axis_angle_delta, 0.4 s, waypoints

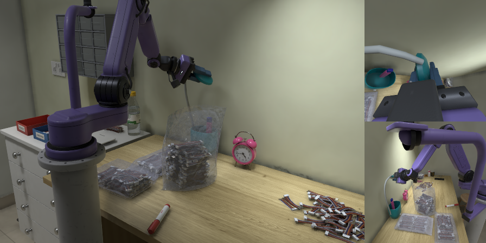R 420 457 337, 92 19 -34, 39 -40 83, 24. Camera 201 -826 564, 9 95 -30, 100 -10 0

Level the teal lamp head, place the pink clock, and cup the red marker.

position: 0.2 -0.3 0.4; rotation: -0.75 -0.66 0.00 6.7; gripper: 1.5
